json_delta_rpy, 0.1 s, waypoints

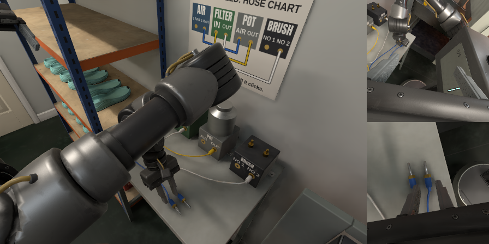R 356 -320 40, -17 -39 -90, -92 40 0, 31. L 320 76 462, -24 -83 -50, -96 13 24, 110. Camera 82 -489 631, 69 31 -66, 43 -90 2

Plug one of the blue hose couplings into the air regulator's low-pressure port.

{"right": {"position": {"x": -1.6, "y": 1.5, "z": -4.1}, "rotation": {"roll": 0.3, "pitch": 0.2, "yaw": -2.2}}, "left": {"position": {"x": 0.4, "y": -0.7, "z": -0.1}, "rotation": {"roll": 0.0, "pitch": 0.0, "yaw": 0.4}}}
